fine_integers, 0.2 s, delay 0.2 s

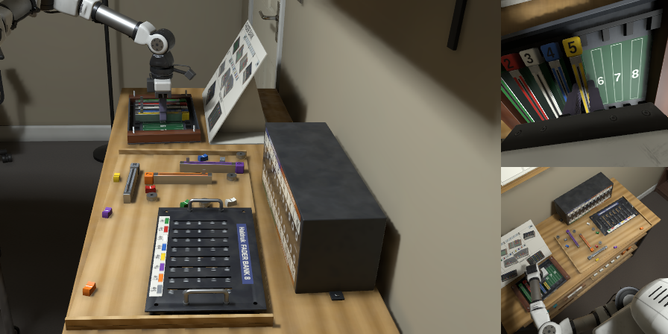R 641 311 830, 0 0 -100, 18 -98 0, 15. Base. Camera 874 -1287 1462, 2 89 -45, 100 0 5
64139,31070,82980,31259,2801,-42,1505,0,0,0

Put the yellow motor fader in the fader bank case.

64138,31081,82318,31267,2791,-60,3004,-3,-1,0
